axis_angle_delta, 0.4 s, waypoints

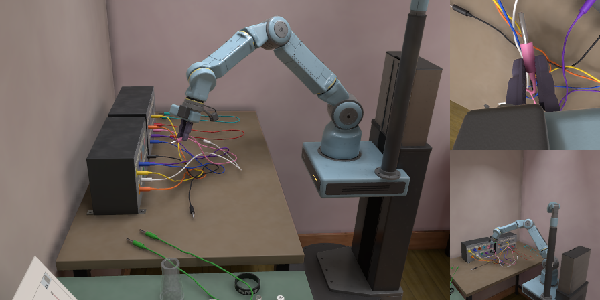R 658 234 169, 30 29 -91, 69 -73 -1, 12. Base. Camera 621 1566 748, -6 -90 -43, -100 6 1

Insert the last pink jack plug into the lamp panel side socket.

position: 3.5 -4.0 0.0; rotation: -0.02 0.00 -1.00 27.7; gripper: 0.0
base: 0.0 0.0 0.0
